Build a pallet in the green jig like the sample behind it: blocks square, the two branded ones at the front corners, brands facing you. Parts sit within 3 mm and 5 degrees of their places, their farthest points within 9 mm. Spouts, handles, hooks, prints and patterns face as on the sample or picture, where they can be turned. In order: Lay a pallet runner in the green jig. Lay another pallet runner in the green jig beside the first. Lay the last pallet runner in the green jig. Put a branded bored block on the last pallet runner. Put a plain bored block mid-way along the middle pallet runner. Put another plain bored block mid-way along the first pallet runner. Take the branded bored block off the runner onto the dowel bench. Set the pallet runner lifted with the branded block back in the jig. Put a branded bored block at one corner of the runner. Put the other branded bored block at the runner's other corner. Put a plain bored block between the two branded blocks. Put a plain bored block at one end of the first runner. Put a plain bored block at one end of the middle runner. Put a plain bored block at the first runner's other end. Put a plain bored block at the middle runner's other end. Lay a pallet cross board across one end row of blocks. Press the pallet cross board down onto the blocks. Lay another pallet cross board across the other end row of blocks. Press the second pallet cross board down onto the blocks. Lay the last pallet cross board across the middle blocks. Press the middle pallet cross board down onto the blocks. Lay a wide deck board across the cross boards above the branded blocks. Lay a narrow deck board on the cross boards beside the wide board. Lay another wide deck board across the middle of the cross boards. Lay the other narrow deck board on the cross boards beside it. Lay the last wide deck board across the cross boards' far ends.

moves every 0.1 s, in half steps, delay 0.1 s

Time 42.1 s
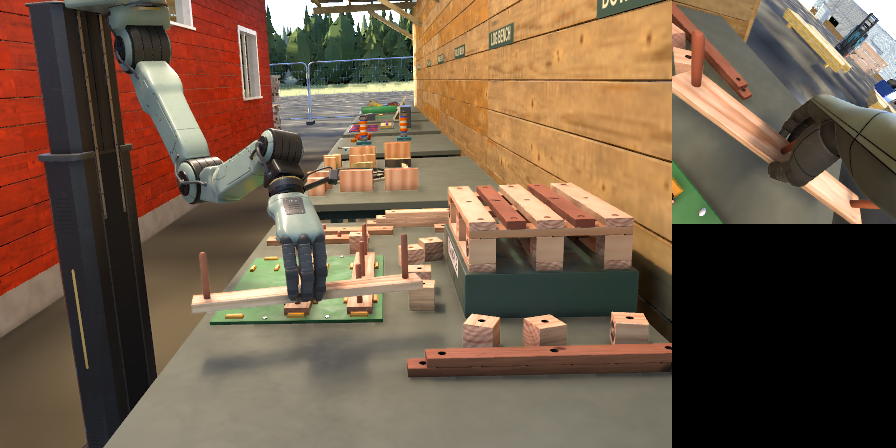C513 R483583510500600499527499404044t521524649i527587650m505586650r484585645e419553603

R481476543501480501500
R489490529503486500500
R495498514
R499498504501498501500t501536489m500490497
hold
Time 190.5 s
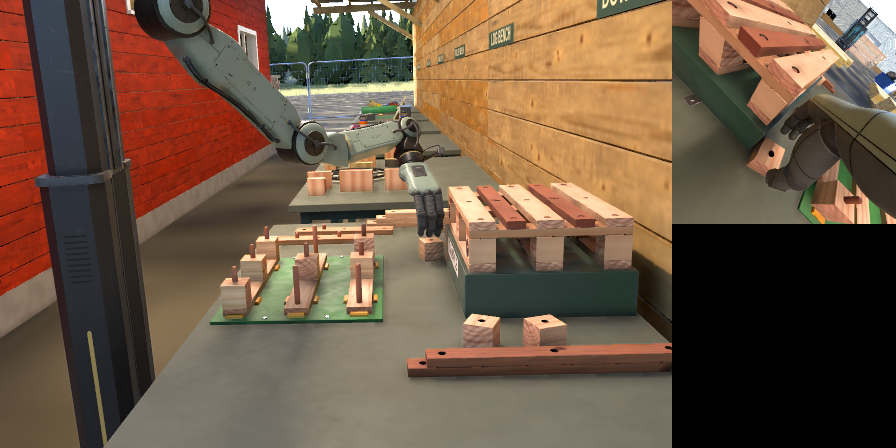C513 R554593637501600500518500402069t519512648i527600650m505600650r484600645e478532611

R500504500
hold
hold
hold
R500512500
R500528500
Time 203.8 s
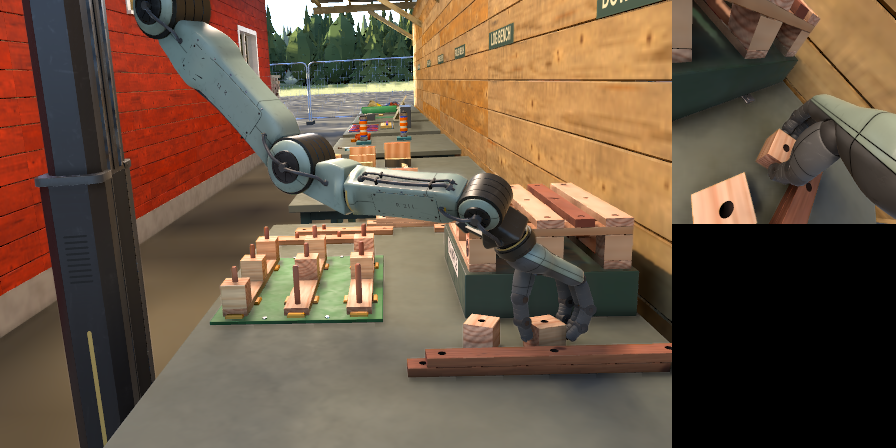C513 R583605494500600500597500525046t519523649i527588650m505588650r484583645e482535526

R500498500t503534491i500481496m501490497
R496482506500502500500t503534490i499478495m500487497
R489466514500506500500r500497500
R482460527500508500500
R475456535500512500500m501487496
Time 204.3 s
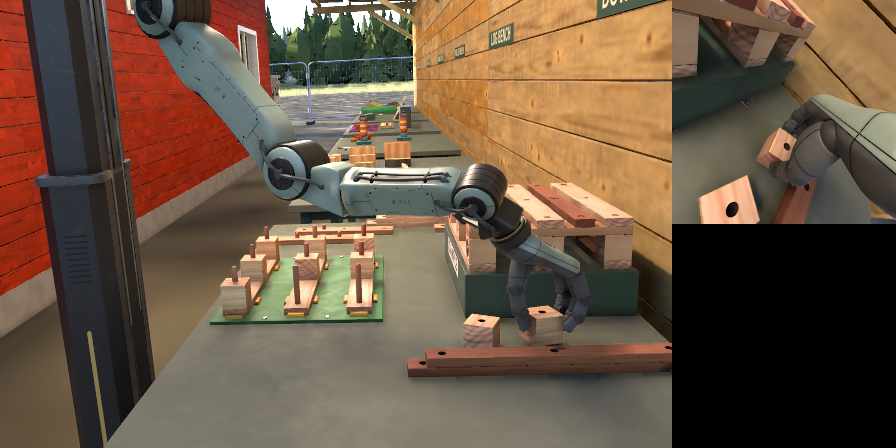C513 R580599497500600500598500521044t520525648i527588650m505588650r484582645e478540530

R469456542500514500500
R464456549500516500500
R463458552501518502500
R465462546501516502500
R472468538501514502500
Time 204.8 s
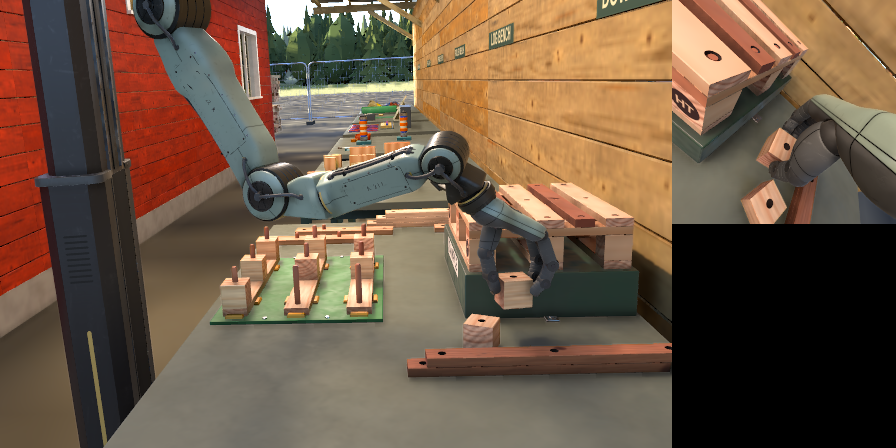C513 R571587510501600499600500506044t520525648i527588650m505588650r484581645e466550541

R480478528501510502500
R489488519500506500500
hold
R498498501
hold
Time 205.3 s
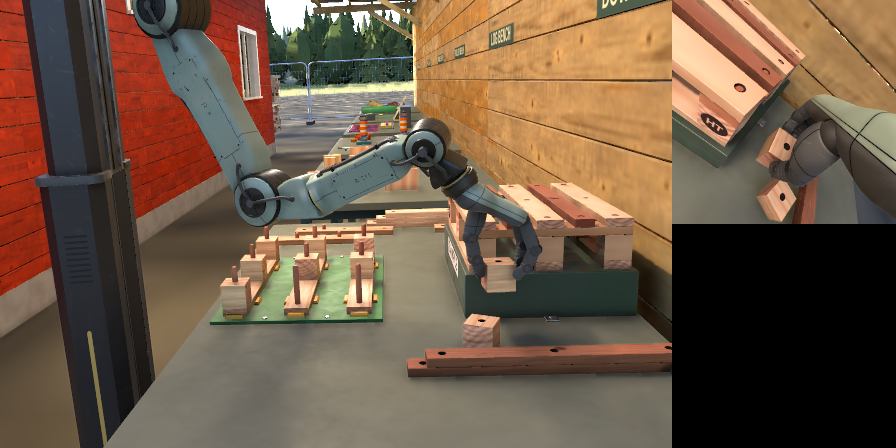C513 R568584514501600499600499500044t520525648i527588650m505588650r484581645e463553544

hold
B498500500
B490500500
B479500500
B467500500
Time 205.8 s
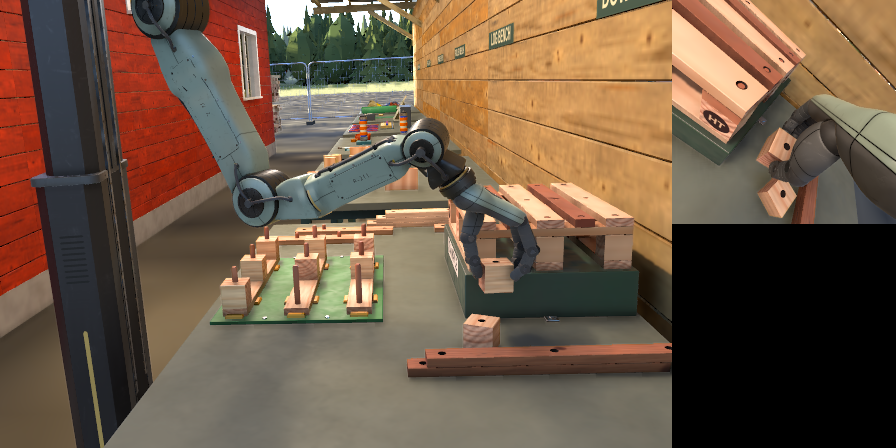C513 R564584513500600499600500500044t520525648i527588650m505588650r484581645e459553544

B457500501
B450500501
B447500501
B447500500
B451500500
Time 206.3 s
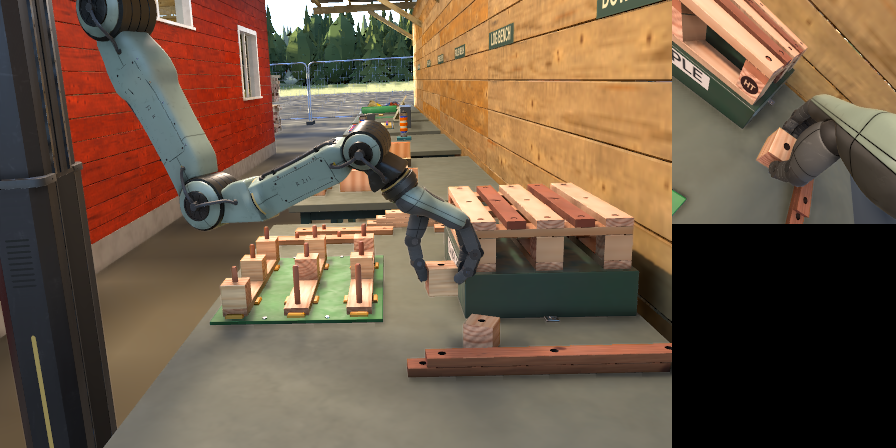C513 R536583511500600499600500501044t520525648i527588650m505588650r484581645e432553541

B456500500
B464500501
B475500500
R504502500501500502500 B488500500
hold
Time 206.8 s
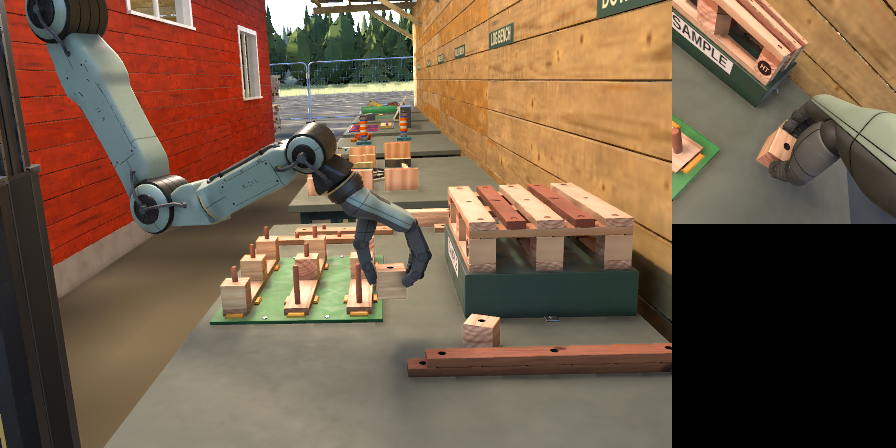C513 R518583509501600500600499501044t520525648i527588650m505588650r484581645e415553539

hold
hold
hold
R495494503
R493486517
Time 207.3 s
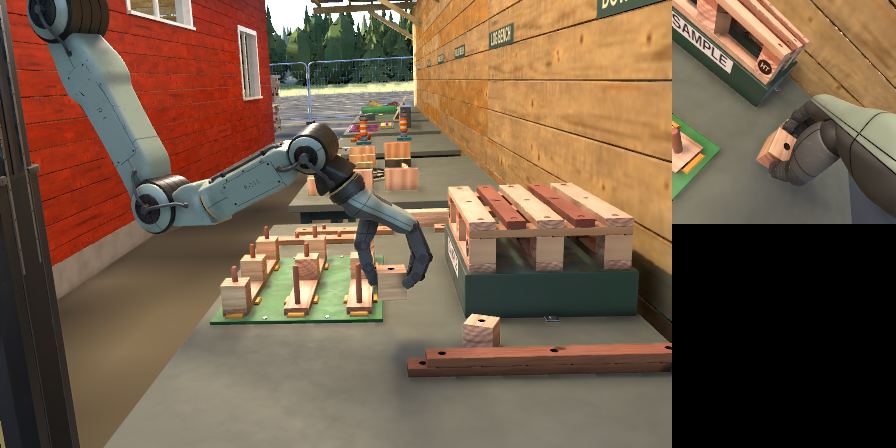C513 R519583509500600500600500501044t520525648i527588650m505588650r484581645e415552539

R490478534500502500500
R481476556500504500500
R472476574500506500500
R466476586500506500500
R466478590500506500500
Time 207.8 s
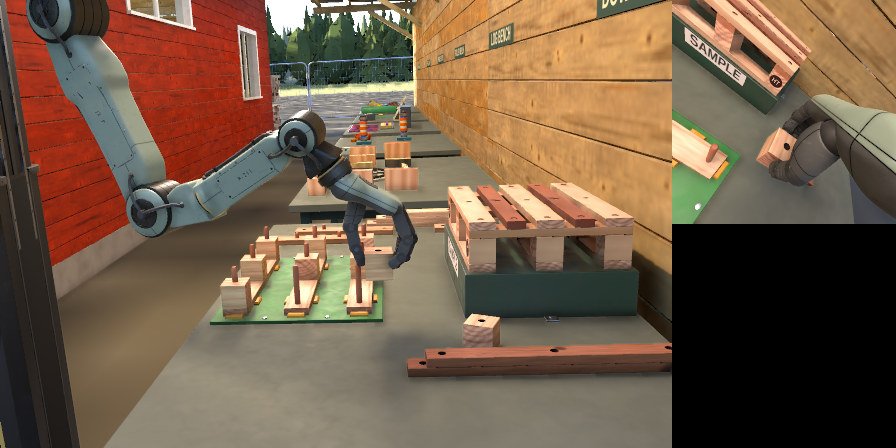C513 R513577526501600499600499496044t520525648i527588650m505588650r484581645e409556547

R469484582501504502500
R475488568501504502500
R482496549
R487502533501502502500t502533490
R492504520
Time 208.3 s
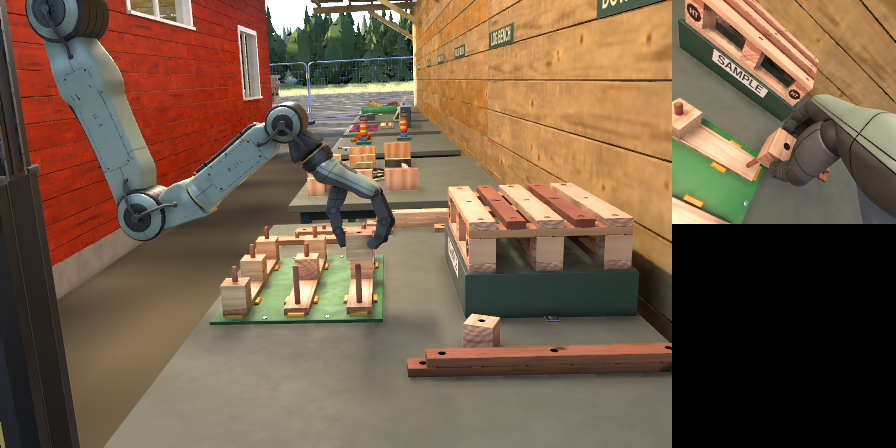C513 R507574543500600499600500492044t520525648i527588650m505588650r484581645e402559554

R496504511
hold
R500500500
hold
hold
R498506501502500499500
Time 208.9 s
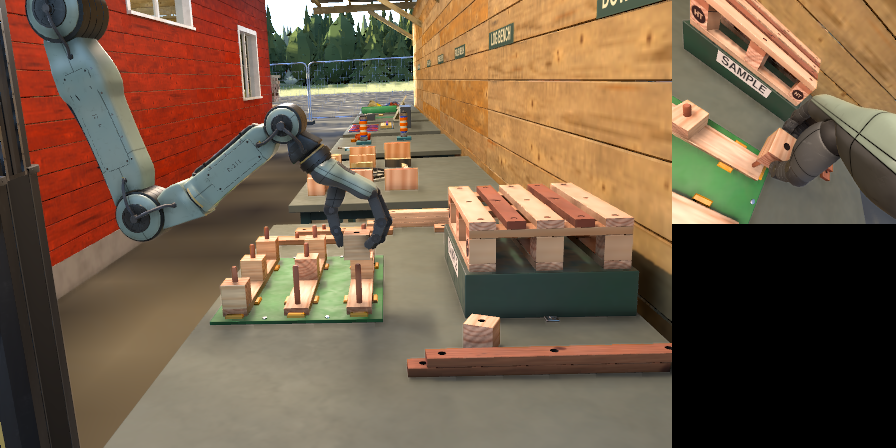C513 R506575544500600499600500493044t519525648i527588650m505588650r484581645e402559554

R498512501
R498514501
R501512502
R501514502
R500516500
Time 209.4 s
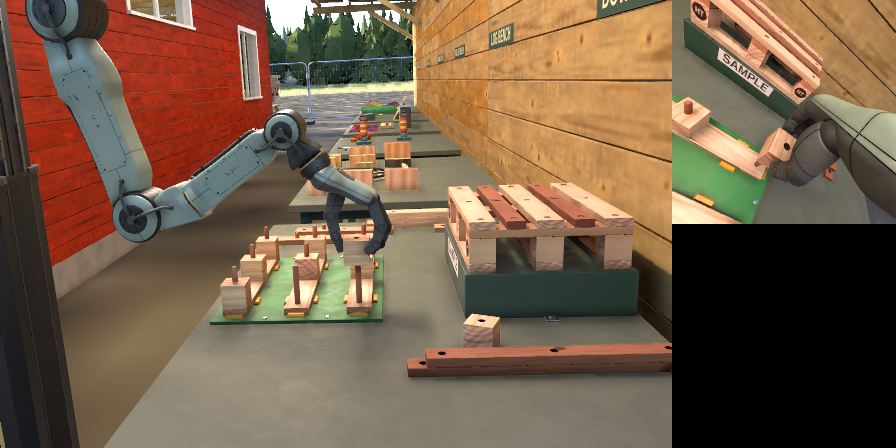C513 R506579545500600500600500493044t519525648i527588650m505588650r484581645e400560555

R500520500
R498528501
R498542501
R498556501
R498564501
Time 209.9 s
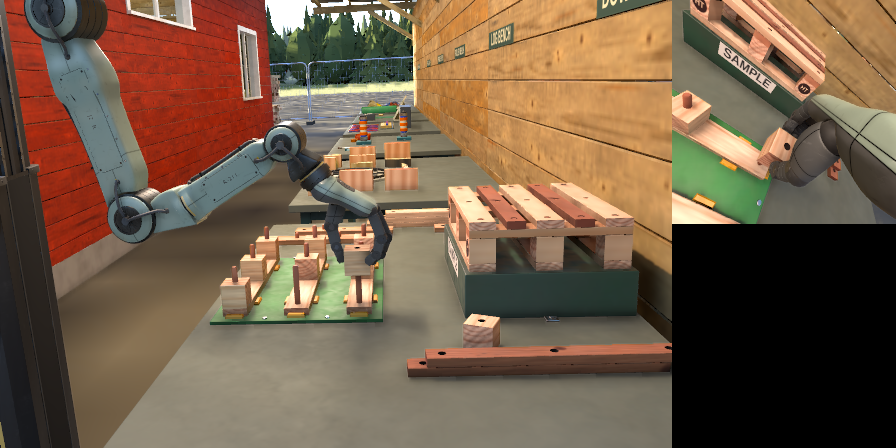C513 R506586544501600500600499493044t519525648i527588650m505588650r484581645e397561555

R498566501
R498562501
R498556501
R498546501
R498534501
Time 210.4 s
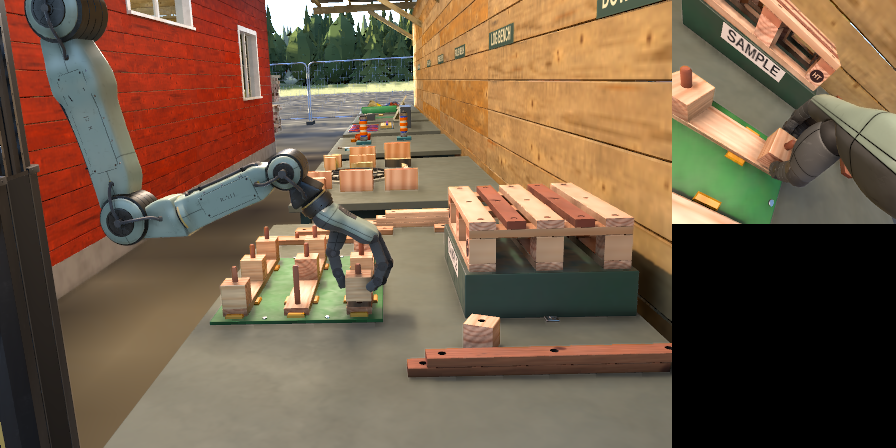C513 R506598544501600500600499492044t519525648i527588650m505588650r484581645e393561556

R498524501
R498518501
hold
hold
R498510501t501517497i500489498m500493499
R498502501t500501500i500500501m500499500
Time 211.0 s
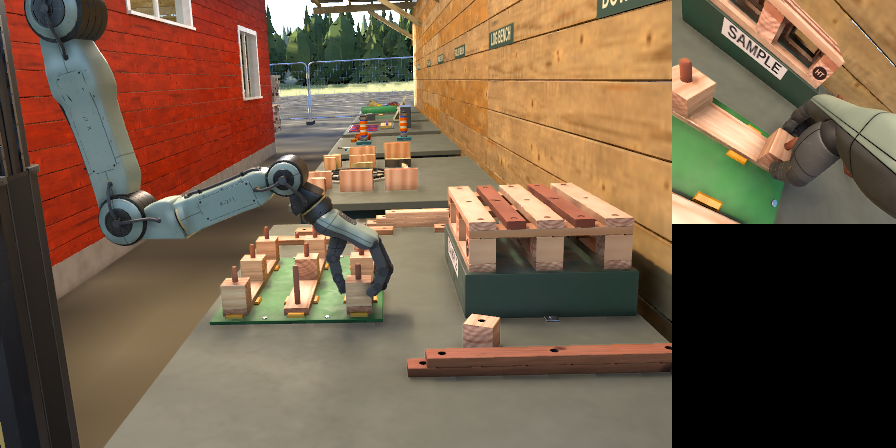C513 R506599544501600500600499492044t519525648i527588650m505588650r484581645e393561556

R498502501t500499500i500501500m500501500r500501500
R498502501
R498496501t500500499i500500499m500501500r500502500
R498488501t500499500i500501500r500502500
R501474497t500495500i500504500m500504500r500505500
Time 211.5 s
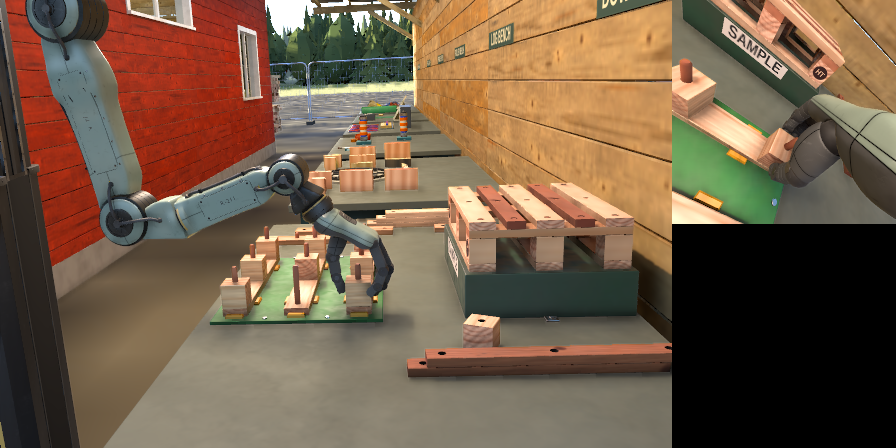C513 R506598545500600500600500493049t519522648i527590650m505590650r484583645e393561556

R502460490t500492500i500508500m500509499r500512500
R510458471t501491500i500510499m500510499r500514500
R521462447i500505500m500505500r500512500
R527478427500506500500t500498500
R535494416500514500500
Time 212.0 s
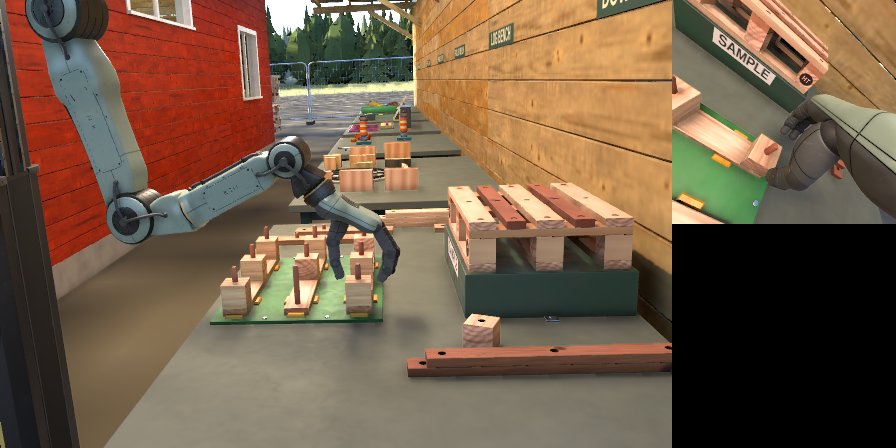C513 R509588536500600500600500492068t519513648i527600650m505600650r484599646e401559552

R548500421500520500500
R562498432500522500500
R573498440499522498500
R578500446497520499500
R581500452497518499500
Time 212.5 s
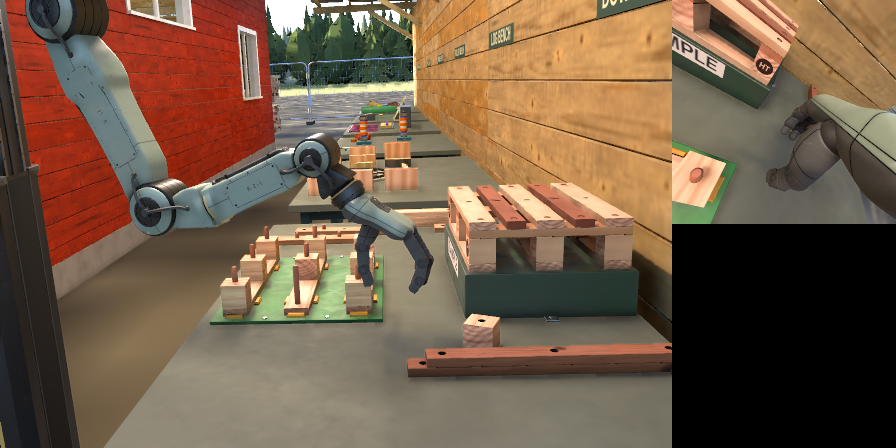C513 R525588516500600501596500473067t519513648i527599650m505600650r484600646e418552544

R584498453499518498500
R582498453499518498500
R579500457496516497500
R571504463496514497500
R560506468499512498500
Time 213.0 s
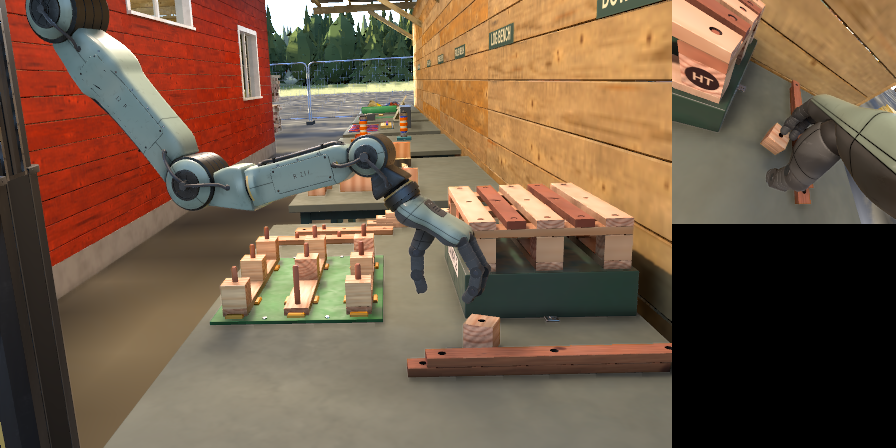C513 R547589503499600501591501458067t519513648i527599650m505600650r484600645e438537537

R544510476499510498500
R529514486
R515512495498502496500
R508508498499502498500
hold
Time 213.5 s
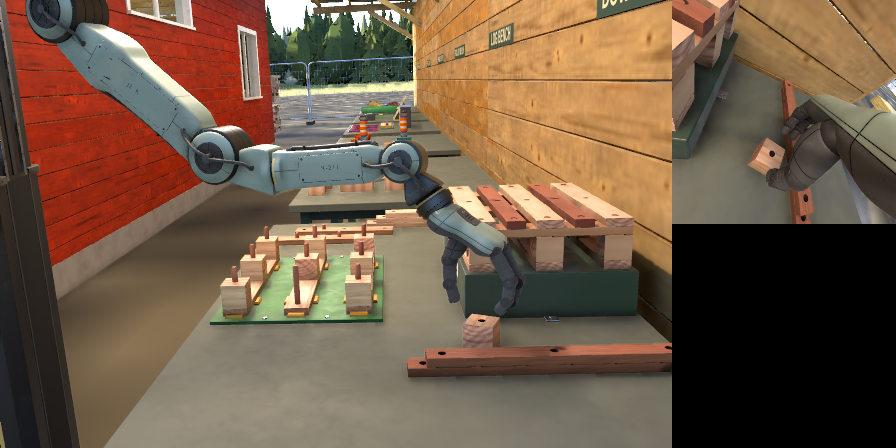C513 R556591498500600501588500453067t519513648i527599650m505600650r484600645e446529535

R502500499
hold
hold
hold
R500514500
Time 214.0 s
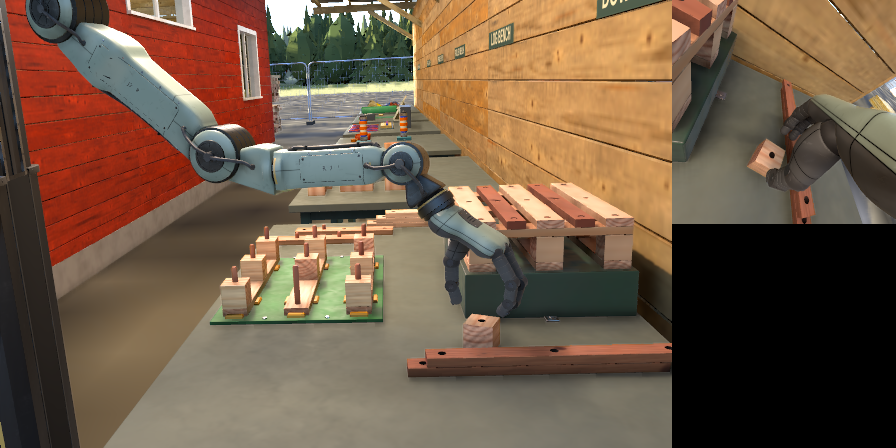C513 R557592498500600500588500452067t519513648i527599650m505600650r484600645e446529535

R500528500
R500538500498500501500
R500540500t500503501i500498500m500498500r500498500
R501532502t500507501i500495500m500495500r500495500
R500520500t500510500i500492500m500491500r500492500
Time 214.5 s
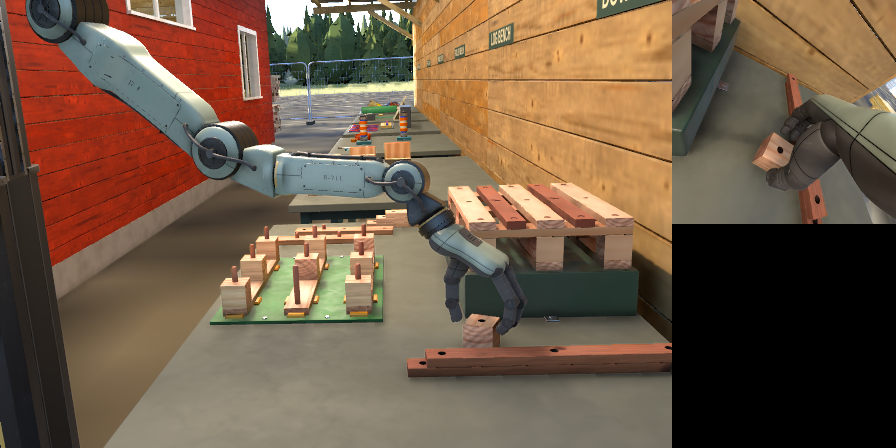C513 R557601498500600500588500452062t519516649i527597650m505597650r484598646e448527535

R500510500t500511500i500490500m500490500r500490500
R500506500t500510500i500489500m500489500r500489500
Rt500505500i500489500m500493500r500489500
Rt501511498i500494499m500497499r500496500
Rt502525494i500489497m501495498
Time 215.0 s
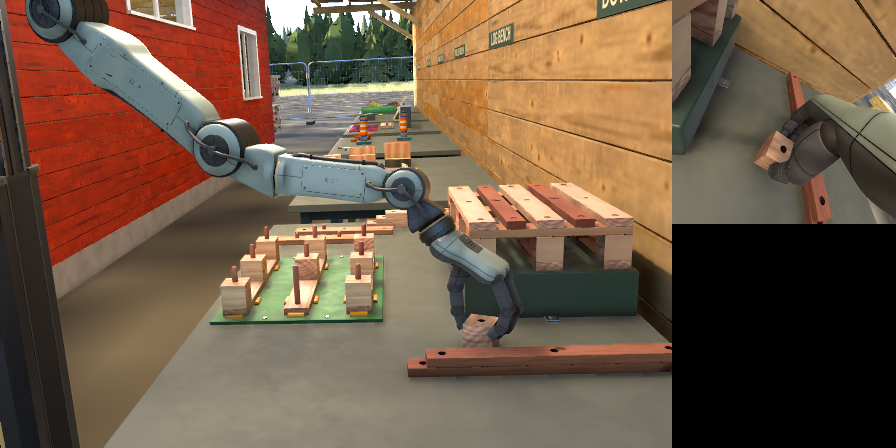C513 R557603497500600500588500452046t519523649i527588651m505588650r484583646e448527534

Rt504537489i500483495m501492497
R500498500t503534490i500481495m501490497
R498480501t503535489i499477494m500486496r500498500
R495460503r500497500
R483448511499496498500
R469448519500494500500
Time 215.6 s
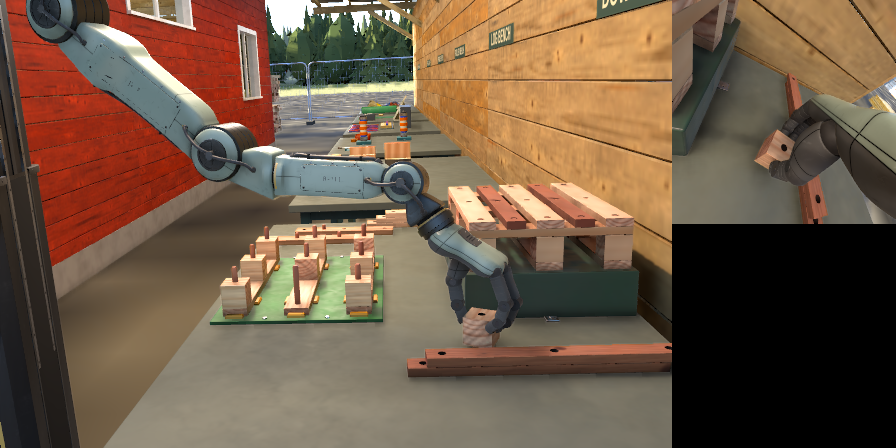C513 R556597498500600500588500453044t520526648i526589650m505589650r484582646e444532536

R460454524500494500500
R452462530500494500500
R443470534501492502500
R435474541501490502500
R426478545501488502500
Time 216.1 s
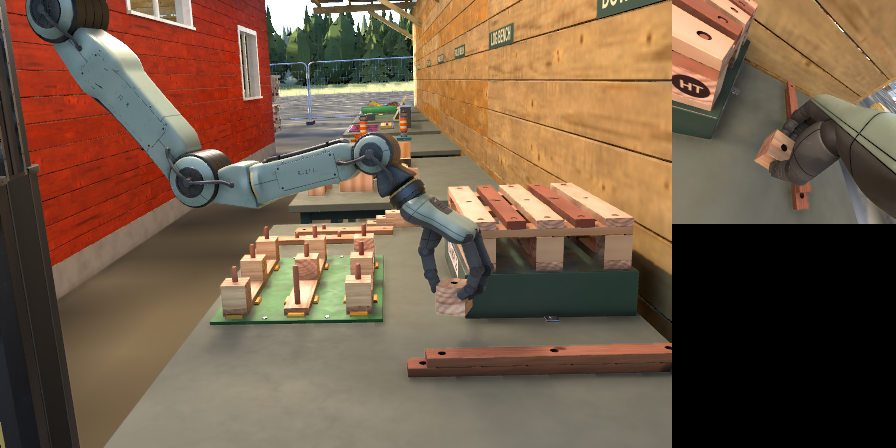C513 R543586506501600499591499459044t520526649i526589650m505589650r484581646e430545541

R418482551501488502500
R416482552501488502500
R416482552502488504500
R416482552502488504500
R415484550501486502500
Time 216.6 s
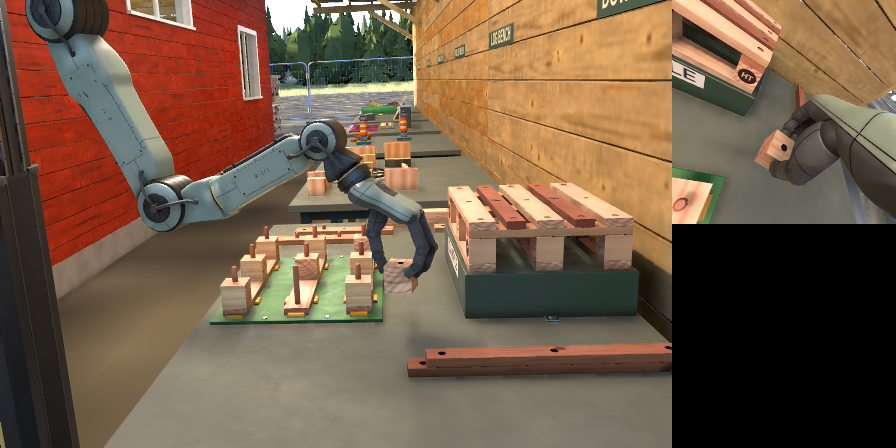C513 R520580520501600499595499469044t520526649i526589650m505589650r484581646e410556548

R414484551501486502500
R415482553501488502500
R416482552501488502500
R416484552502486504500
R416484552502486504500
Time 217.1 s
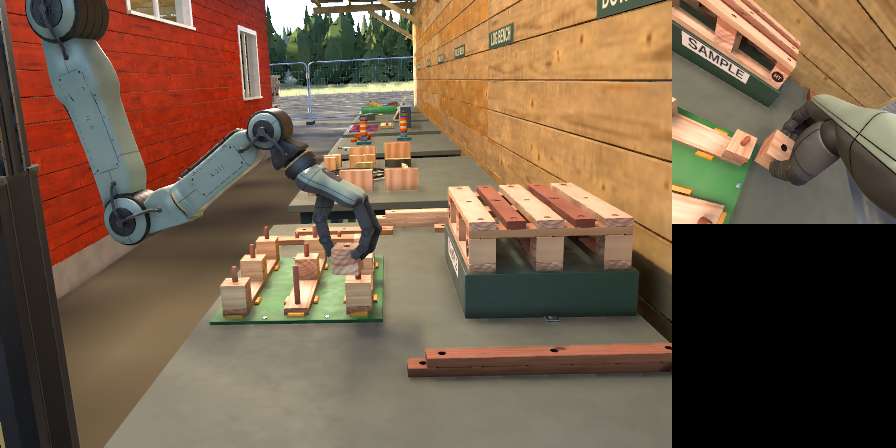C513 R496575534501600499598498481044t520526649i526589650m505589650r484581646e391562555

R423486547501488502500
R433490541501490502500
R449496532501492502500
R464502522501494502500t502534490
R478506515
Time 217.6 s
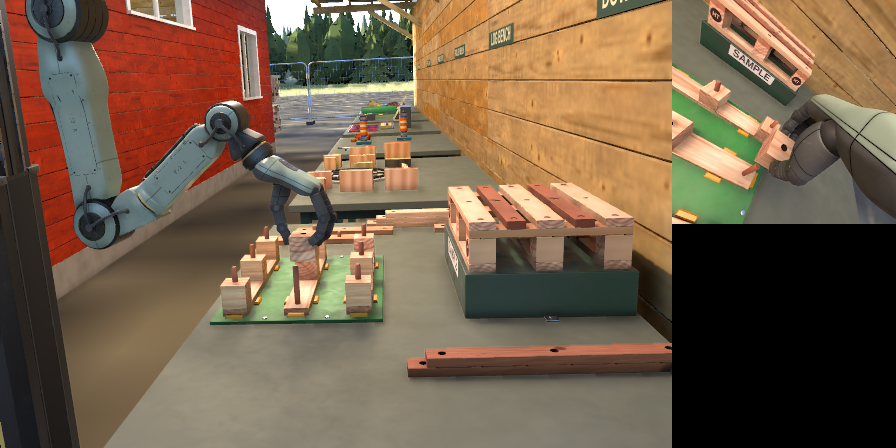C513 R478572545501600499600499490044t520526649i526589650m505589650r484581646e376563559

R488506508501498502500
R493502504501498502500
hold
hold
hold
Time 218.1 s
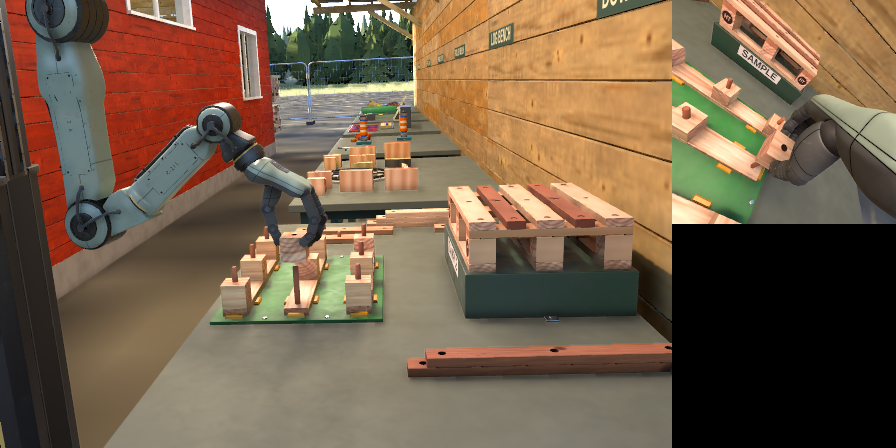C513 R475573547500600499600500492044t519526649i526589650m505589650r484581646e374563559

R498504501
R496510502503498501500
R496512502
R498512501500498500500
R500514500
R500516500
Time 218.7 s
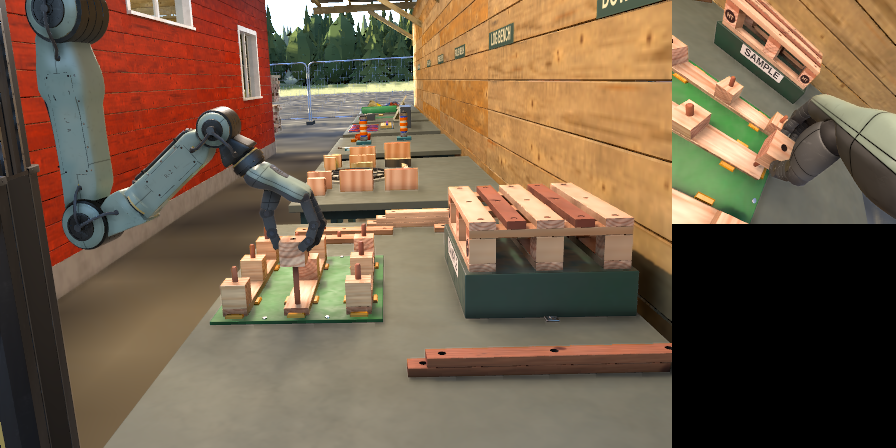C513 R474576547500600500600500494044t519526649i526589650m505589650r484581646e372563559

R500520500
R500528500
R498542501
R498554501
R498560501
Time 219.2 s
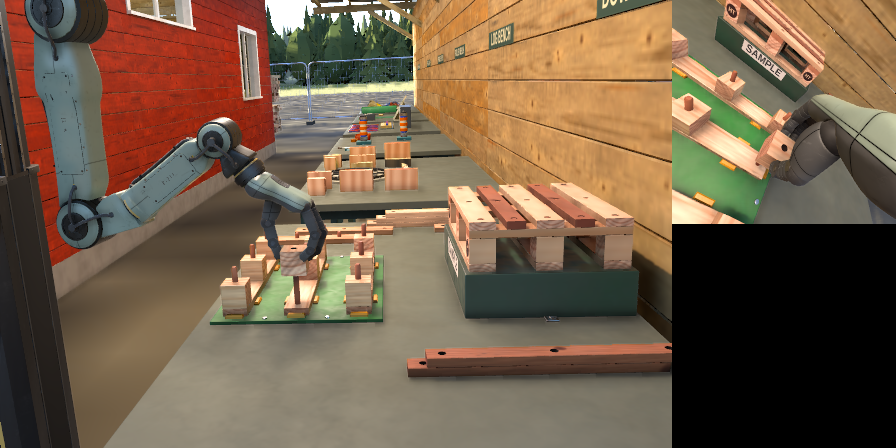C513 R474583547500600500600500494044t519526649i526589650m505589650r484581646e368563560

R498562501
R498558501
R498552501
R498542501
R498530501
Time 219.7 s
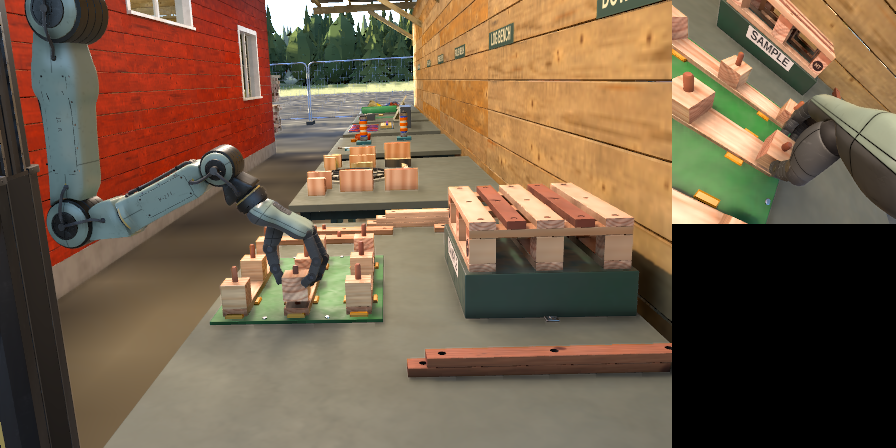C513 R474595547500600500600500494044t519526649i526589650m505589650r484581646e363563561

R498520501
R498516501
hold
hold
R498508501t501518496i500488498m500493498
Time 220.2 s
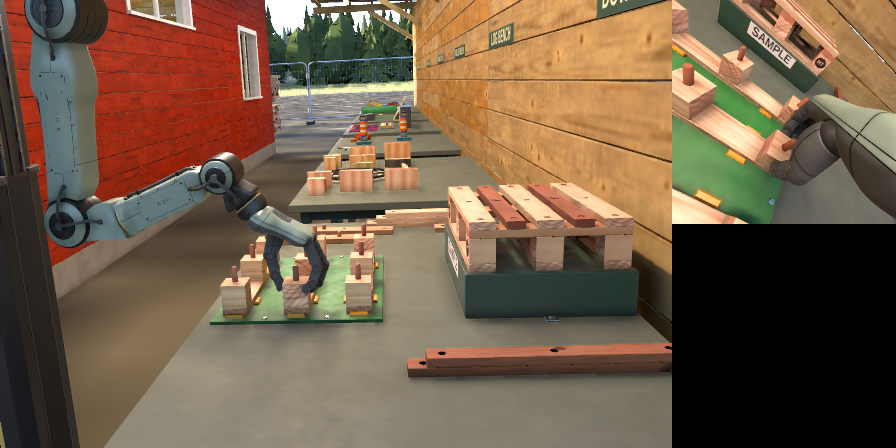C513 R474597547501600500600499494044t519526649i526589650m505589650r484581646e363563561

R498504501t500501500i500499500m500499500
R498502501t500499500i500501500m500501500r500501500
R498500501
R498496501t500500499r500502500
R501490502t500499500i500501500m500501500r500502500
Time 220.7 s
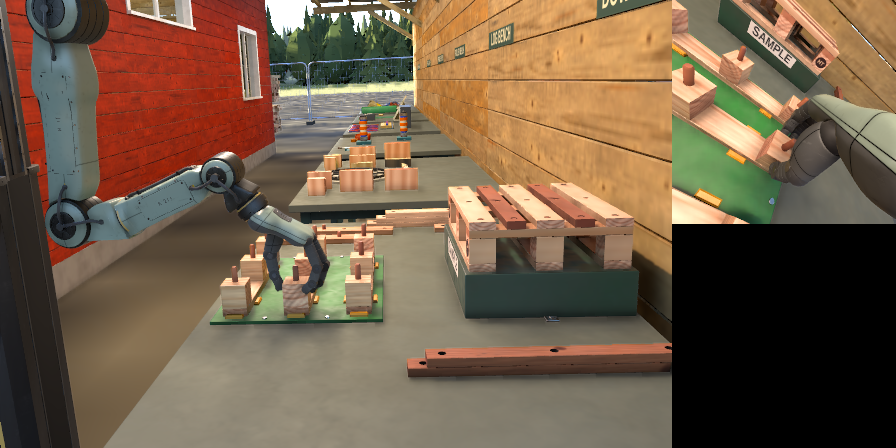C513 R474597547500600500600500494048t519524649i526591650m504591650r483582646e363563561

R505474506500496500500t500495500i500504500m500504500r500505500
R511458513500490500500t500490500i500508499m501508499r500511500
R521454525500482500500t501490500i501510500m501509500r500514500
R531456536500474500500t501499500i501500500m501500500r500507500
R536460542500468500500t500499500i501500500m500501500r500505500
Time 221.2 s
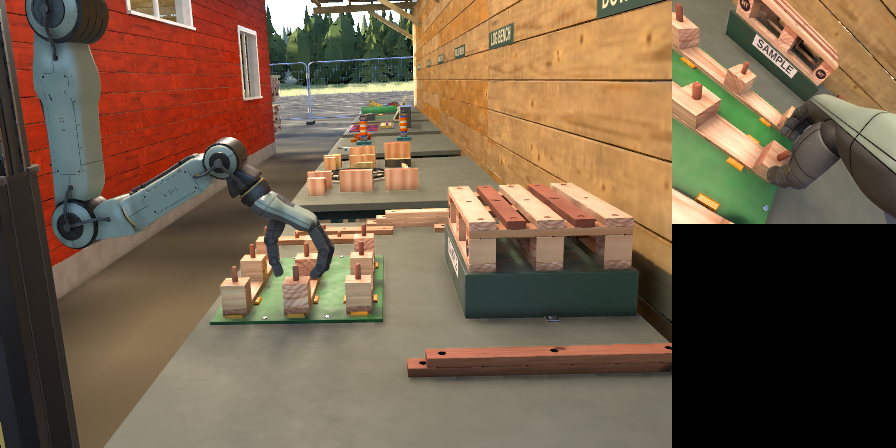C513 R478587551500600500600500504067t519514648i527600650m505600650r483595646e371563559

R540464545500466500500t500497500i500503500m500503500r500506500
R541466547501464502500t500492500i500508500m500508500r500509500
R542466549501464502500t500490500i500510500m500510500r500510500
R543468548502464499500t500489500i500511500m500511500r500510500
R547468546502464499500t500489500i500511500m500511500r500510500
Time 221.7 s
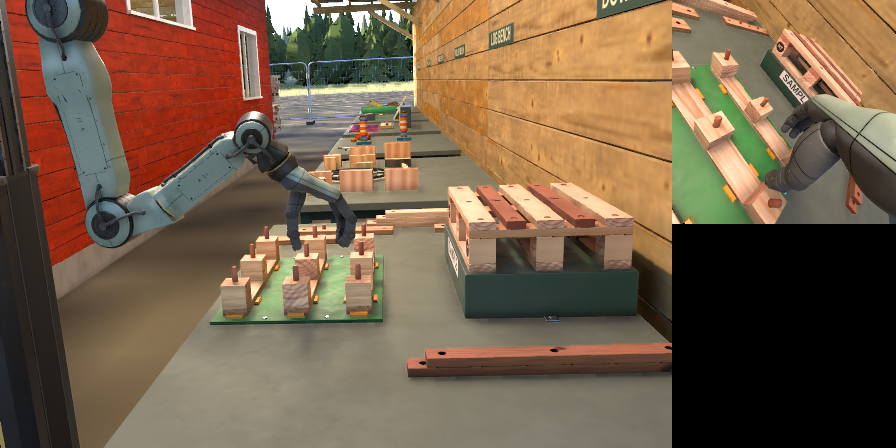C513 R489577564500600499593501537082t519507649i527608650m505608650r483607646e391562557

R556466546503466501500t500489500i500509500m500511500r500511500
R567466545503466501500t500489500i500510500m500510500r500511500
R577468543500466500500t500490499i500508499m500509500r500510499
R583468542500466500500
R587468542502468499500
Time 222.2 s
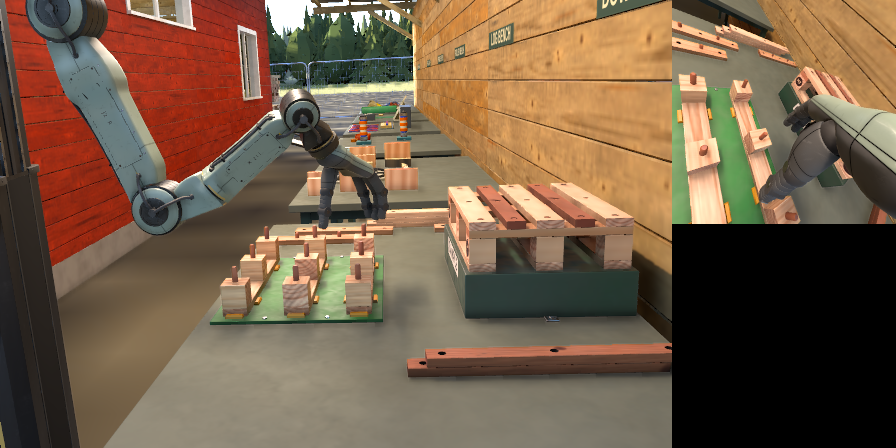C513 R507568577499600499575501566115t519489648i528624649m505624650r483624645e418553557

R592468538502470499500
R591470536502470499500
R588472535501470497500
R580476532501474497500
R572478529501478497500
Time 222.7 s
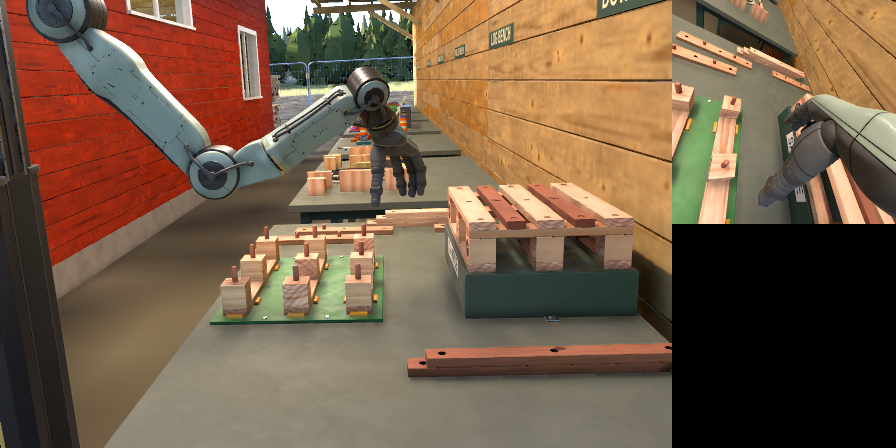C513 R532560588499600500551501586115t519487648i528625649m505626650r483625645e445535559

R566478526501478497500
R560480522501480497500
R554484520501484497500
R544488517499488498500
R530490512500490500500
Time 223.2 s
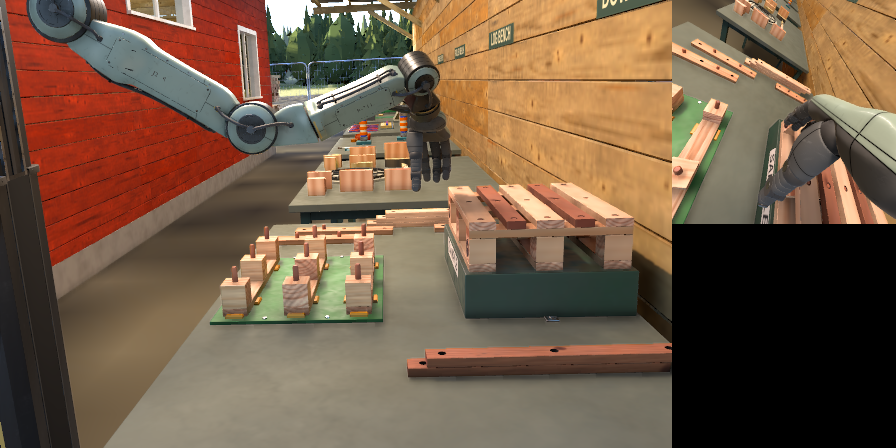C513 R549555595499600500533501594115t519487648i528625649m505626650r483625645e461514562

R517496507
hold
R502500499501500497500
hold
hold
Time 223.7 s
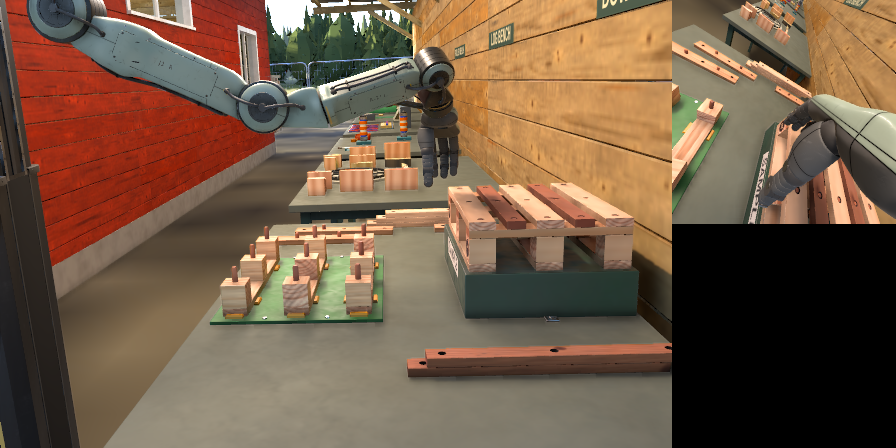C513 R552553596499600500530500595115t519487648i528625649m505626650r483625645e464510562

B500500503
B500500509
B500500517
R498500501 B500500525
R497500503 B500500532
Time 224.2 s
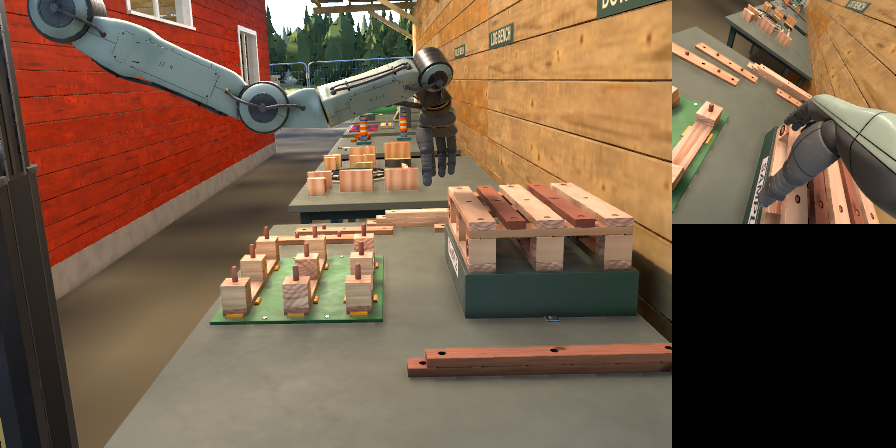C513 R551553603499600500527500596115t519487648i528625649m505626650r483625645e463510567

B500500538
R499500503 B500500543
B500500549
R501500502 B500500554
B500500558
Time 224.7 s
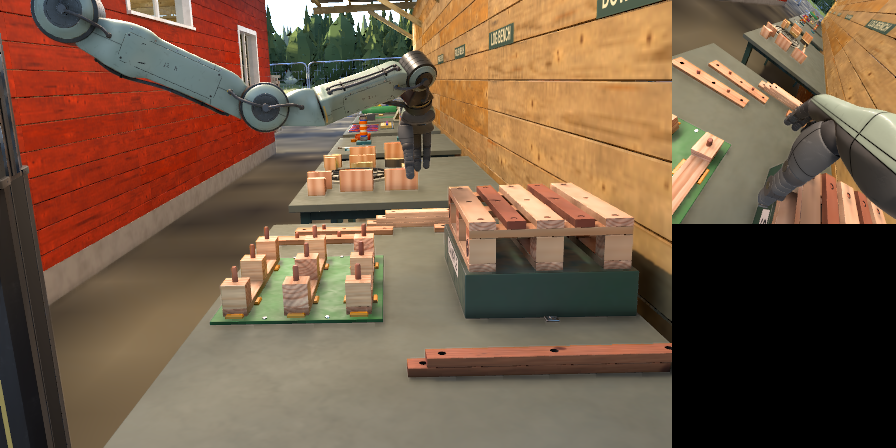C513 R540554635499600500510500599115t519487648i528625649m505626650r483625645e459510587

R499500502 B500500561
B500500563
B500500565
B500500566
B500500566
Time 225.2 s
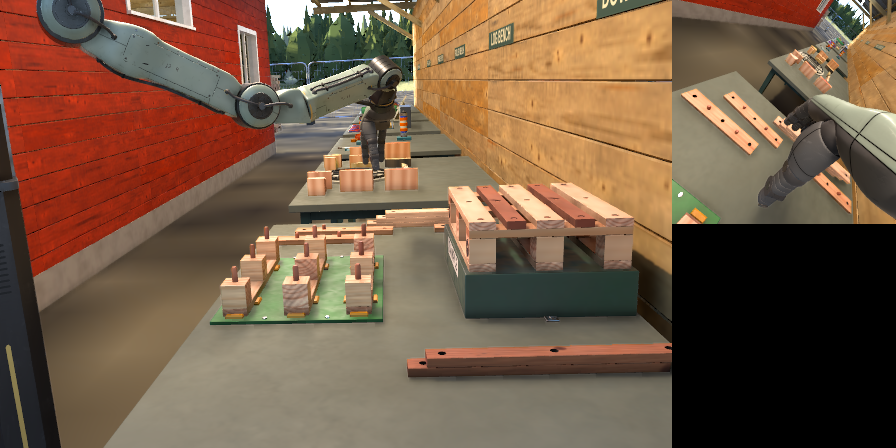C513 R515554678499600500486500599115t519487648i528625649m505626650r483625645e449510612

B500500565
B500500563
B500500560
B500500556
B500500552
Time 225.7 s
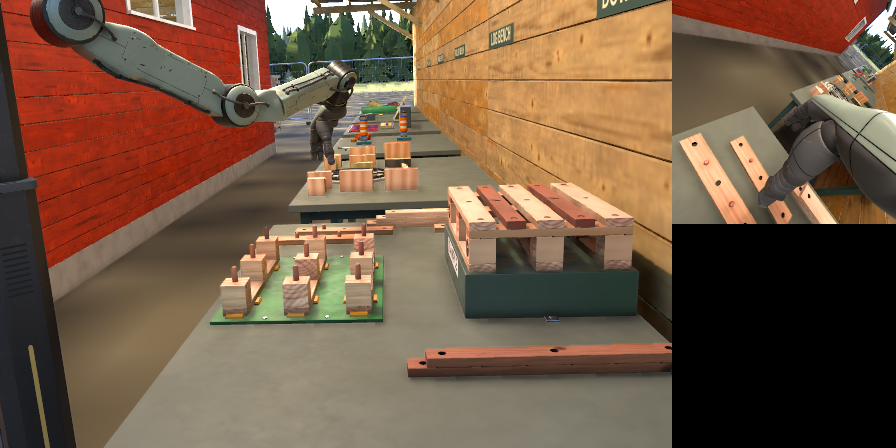C513 R481554714500600500462500593115t519487648i528625649m505626650r483625645e433510633

B500500548
R501500498 B500500542
B500500536
R503500499 B500500529
B500500522
